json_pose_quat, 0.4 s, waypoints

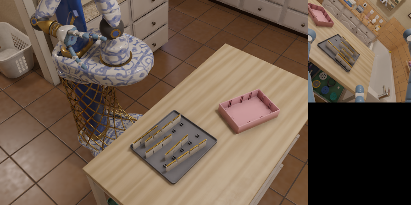R 106 -230 349, 98 -9 -17, -7 -99 15, 142, tips 0 -82 147, 71 41 147, -71 41 147. Base. Camera 731 -1003 1085, -29 61 -74, 92 40 -2
{"arm": {"position": [0.106, -0.230, 0.349], "rotation": [0.078, 0.765, 0.022, 0.639], "gripper": 0.142, "thumb": [0.000, -0.082, 0.147], "index": [0.071, 0.041, 0.147], "middle": [-0.071, 0.041, 0.147]}, "base": [0.000, 0.000, 0.000]}

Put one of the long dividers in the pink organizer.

{"base": [0.062, 0.051, -0.001]}
